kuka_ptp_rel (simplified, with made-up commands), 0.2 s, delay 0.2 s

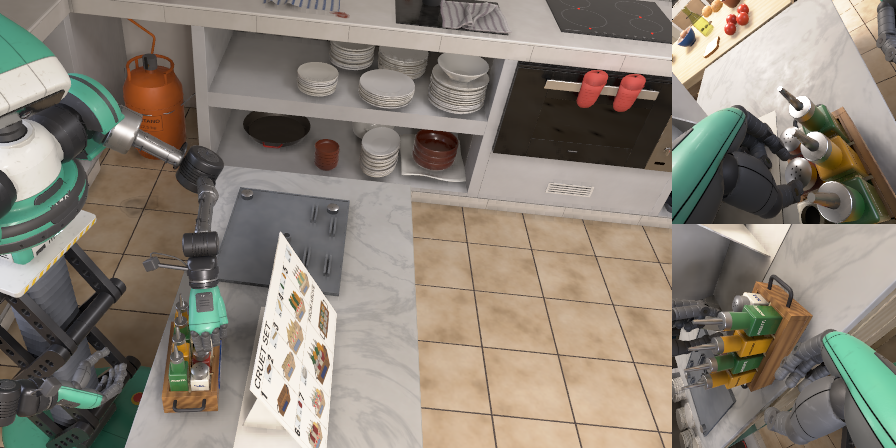R joints -52 67 24 126 121 -37 52, 322 -193 140, -2 100 -7, 68 -4 -74, 30, tips 15 24 125, 21 70 125, 4 69 125, -12 70 122, -28 72 109. L joints 61 21 -67 96 57 -66 7, 462 -80 130, -1 1 -100, -52 86 1, 13, tips 16 -27 124, 15 -67 126, 6 -43 74, -10 -40 66, -22 -39 60. Torso joints 349. Base. Camera 917 -818 1232, -19 73 -66, 94 32 9

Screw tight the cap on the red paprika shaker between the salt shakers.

R: PTP_REL {A1 -0.13, A2 0.08, A3 0.07, A4 0.21, A5 -0.19, A6 0.20, A7 0.23}
R: GRIP(30.3)
L: PTP_REL {A1 -1.09, A2 -1.49, A3 -0.60, A4 -0.11, A5 -5.06, A6 -3.79, A7 7.84}
L: GRIP(11.1)
